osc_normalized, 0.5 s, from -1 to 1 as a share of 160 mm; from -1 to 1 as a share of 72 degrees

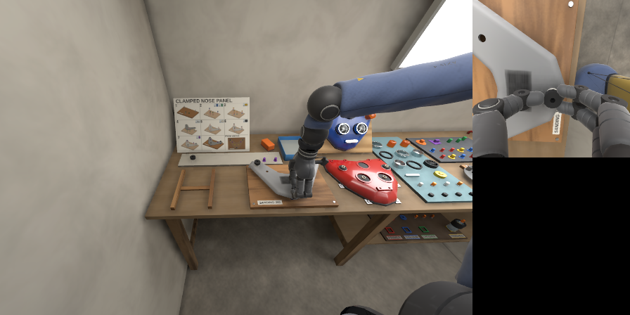R 532 -326 71, 0 0 -100, -99 15 0, 18, tips 0 -22 158, 15 19 160, -15 20 160. Base. Camera 139 -22 599, 76 -13 -64, -17 -99 0

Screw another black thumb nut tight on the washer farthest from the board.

[-0.005, -0.006, -0.002, 0.003, 0.000, -0.730, 0.95, 0.000, 0.000, 0.000, 0.000, 0.000, 0.000, 0.000, 0.000, 0.000, 0.000, 0.000, 0.000]
